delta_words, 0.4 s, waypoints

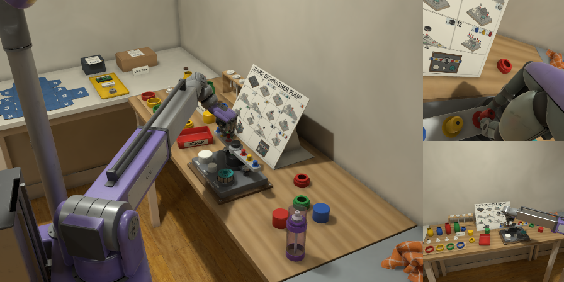R 22 868 1553, 0 100 0, 95 0 -30, 0, tips 15 37 122, 16 62 122, 7 33 70, -8 29 64, -17 31 57. Base. Camera 1856, -2 50 87, 100 5 0

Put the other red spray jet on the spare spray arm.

R right 1 down 6 tipaway 0t502512495i501491498m500500501r500500499l501500501 B500500500
